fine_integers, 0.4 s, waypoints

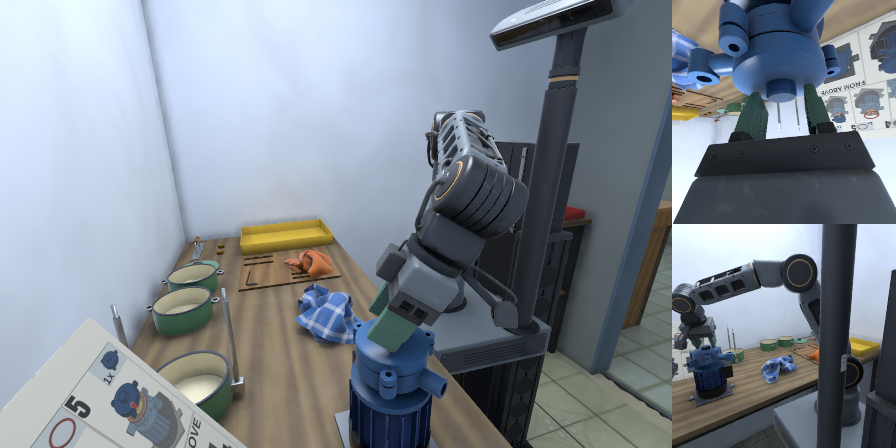R 378 372 209, 46 -18 -87, 37 93 0, 46. Base. Camera 510 679 445, -21 -93 -30, -97 23 -2
37817,37194,20888,4914,25879,-1357,4624,0,0,0

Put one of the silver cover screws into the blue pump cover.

39352,36147,22338,5866,25866,-1543,4624,-6,1,-4
